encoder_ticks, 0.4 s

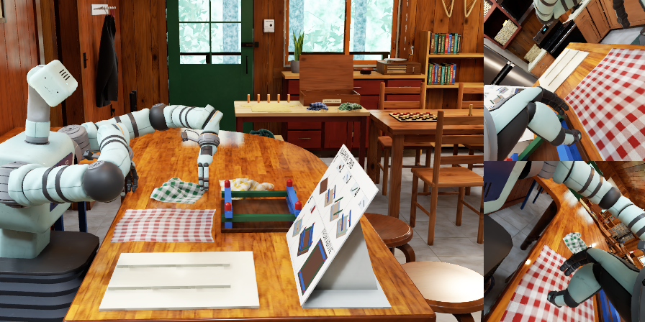R joints 95 57 -56 138 113 -74 50, 316 -9 1110, 0 0 -100, 21 98 0, 40, tips 13 13 104, 18 65 105, 4 66 105. L joints 101 53 -73 87 143 -76 -14, 533 44 1115, -1 0 -100, -4 100 0, 39, tips 13 -13 104, 17 -65 105, 4 -65 105. Torso joints 258. Base. Camera 695 -1695 1626, -3 97 -24, 100 3 0
3131,2694,1408,3618,3336,1207,2614,40,13,13,104,18,65,105,4,66,105,3192,2647,1223,3034,3679,1184,1892,39,13,-13,104,17,-65,105,4,-65,105,258,0,0,2048

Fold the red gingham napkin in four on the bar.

3032,2616,1368,3631,3251,1231,2495,40,13,13,104,18,65,105,4,66,105,3132,2580,1204,3013,3590,1263,1855,40,13,-13,104,17,-66,105,4,-65,105,258,0,0,2048
